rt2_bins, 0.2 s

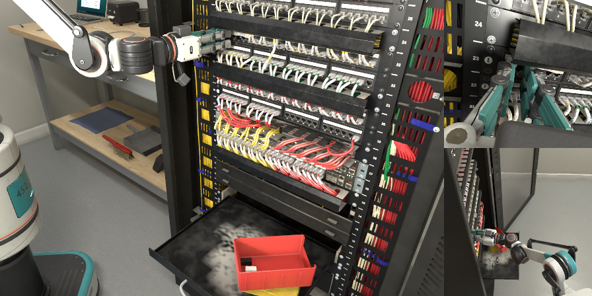R 760 43 586, 82 58 0, 58 -82 0, 15. Camera 690 -920 810, 6 86 -51, 100 -8 0

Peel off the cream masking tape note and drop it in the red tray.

0 128 128 128 128 128 128 224
